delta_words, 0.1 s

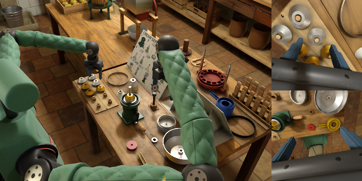R 119 719 850, 0 100 0, 55 0 -84, 110. L -263 1037 1362, 0 100 0, 93 0 -36, 66. Base. Camera 1112, 0 65 76, 100 0 0

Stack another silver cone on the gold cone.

R right 0 tipaway 0 L down 13
